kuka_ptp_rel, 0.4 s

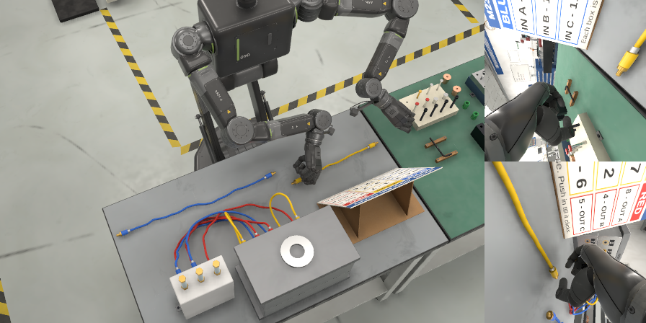R joints 62 -6 -97 77 17 -113 62, 442 4 33, 4 -71 -71, 100 5 0, 12, tips 17 28 106, 18 66 108, 6 44 74, -10 40 66, -22 39 60. L joints 78 70 -108 118 15 -83 55, 419 450 87, -2 71 -71, -100 -2 0, 12, tips 17 -28 106, 17 -66 107, 6 -44 74, -10 -40 66, -22 -39 60. Torso joints 339. Base. Camera 1173 -534 1745, -45 19 -87, 41 91 -1

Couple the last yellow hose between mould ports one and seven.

R: PTP_REL {A1 -4.63, A2 -0.49, A3 1.76, A4 -3.79, A5 -5.58, A6 2.49, A7 -1.69}
R: GRIP(12.2)
L: PTP_REL {A1 -0.03, A2 -0.07, A3 -0.01, A4 0.05, A5 -0.02, A6 -0.10, A7 0.08}
L: GRIP(11.6)
